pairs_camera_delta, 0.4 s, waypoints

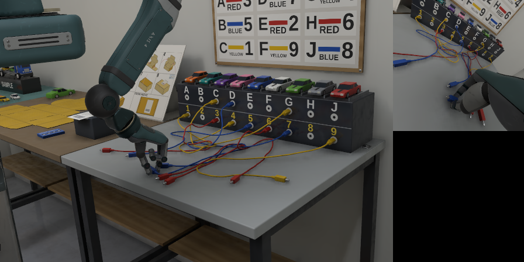R -112 95 1090, 1 91 41, 90 -18 39, 0, tips 13 36 125, 16 58 126, 7 44 65. Base. Camera 407, -7 -96 -28

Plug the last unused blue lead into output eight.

position x=+0 y=+5 z=-1 rotation rx=+17.0 ry=+17.3 rz=+9.5 thumb thumb_x=+4 thumb_y=+9 thumb_z=-2 index index_x=+2 index_y=-12 index_z=-3 middle middle_x=+0 middle_y=+1 middle_z=-1 | base forward=+0 left=+0 turn_left=+0.0
